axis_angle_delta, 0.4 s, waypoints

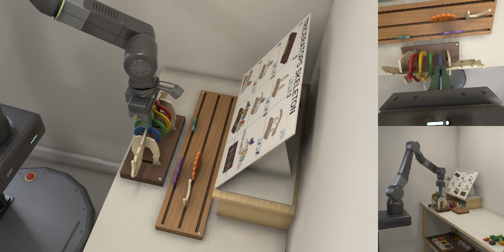R 528 107 169, -1 0 -100, 7 -100 0, 5. Camera 880 -601 1072, -20 62 -76, 95 32 0

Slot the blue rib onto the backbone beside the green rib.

position: 0.1 -0.1 -0.4; rotation: -0.56 -0.83 0.05 0.2; gripper: 0.0
